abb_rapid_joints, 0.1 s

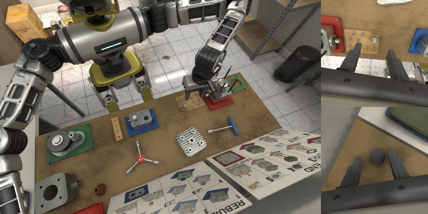R joints 77 42 -90 41 -114 64 -116, 610 -507 44, 24 -37 -90, -84 -55 0, 50. L joints 116 59 -109 122 103 -86 -134, 362 226 192, 0 0 -100, -27 -96 0, 50. Torso joints 395. Base. Camera 590 -49 736, -40 21 -89, 47 88 -1
T_ROB_R: MoveAbsJ [77.0,41.8,-89.8,40.8,-113.8,63.7,-116.2], vmax, fine, tool0;
T_ROB_R: g_MoveTo 49.7;
T_ROB_L: MoveAbsJ [115.6,58.8,-108.8,122.3,102.9,-86.3,-134.5], vmax, fine, tool0;
T_ROB_L: g_MoveTo 50.2;
Set_torso [394.5];
Set_base [0.0,0.0,0.0];

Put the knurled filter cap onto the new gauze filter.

T_ROB_R: MoveAbsJ [75.9,42.0,-89.9,41.1,-113.9,62.6,-115.5], vmax, fine, tool0;
T_ROB_L: MoveAbsJ [115.6,58.7,-108.8,122.3,103.0,-86.4,-134.5], vmax, fine, tool0;
